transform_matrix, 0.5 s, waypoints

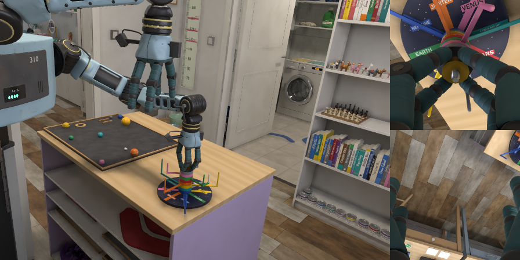R 563 -93 1218, 0 0 -100, 0 100 0, 112, tips 19 -66 131, 19 66 131, -19 66 131, -19 -66 131. L 556 244 895, 0 0 -100, -69 72 0, 5, tips 18 10 131, 19 -11 131, -19 -10 131, -19 12 131. Base. Camera 832 -709 1400, -25 90 -35, 95 29 9
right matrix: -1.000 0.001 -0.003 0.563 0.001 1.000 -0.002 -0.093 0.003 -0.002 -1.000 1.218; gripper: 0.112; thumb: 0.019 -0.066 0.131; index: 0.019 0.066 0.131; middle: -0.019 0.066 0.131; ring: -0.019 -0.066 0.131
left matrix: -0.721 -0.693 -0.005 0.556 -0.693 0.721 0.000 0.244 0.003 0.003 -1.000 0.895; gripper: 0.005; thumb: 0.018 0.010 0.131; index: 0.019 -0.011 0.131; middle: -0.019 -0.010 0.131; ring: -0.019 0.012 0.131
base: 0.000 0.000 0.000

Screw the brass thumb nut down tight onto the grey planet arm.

right matrix: -1.000 0.001 -0.003 0.562 0.001 1.000 -0.002 -0.093 0.003 -0.002 -1.000 1.218
left matrix: -0.984 -0.179 -0.005 0.555 -0.179 0.984 0.002 0.243 0.005 0.003 -1.000 0.895; gripper: 0.000; thumb: 0.019 0.004 0.128; index: 0.019 -0.001 0.127; middle: -0.019 -0.002 0.127; ring: -0.019 0.001 0.127
